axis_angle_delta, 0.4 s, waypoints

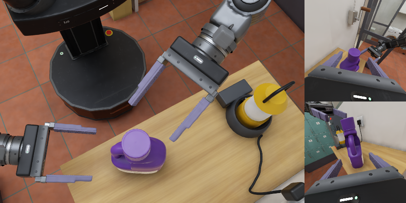R 645 -184 101, 48 84 -26, 87 -50 0, 100. L 680 -29 251, 28 -85 -44, -95 -31 0, 92. Camera 793 -115 687, -30 20 -93, 49 87 3

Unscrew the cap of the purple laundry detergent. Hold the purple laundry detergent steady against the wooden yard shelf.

right position: 0.5 1.2 -0.4; rotation: 0.02 0.05 -1.00 1.0
left position: 0.4 -0.6 -0.5; rotation: -0.52 -0.44 -0.74 0.7; gripper: 8.0
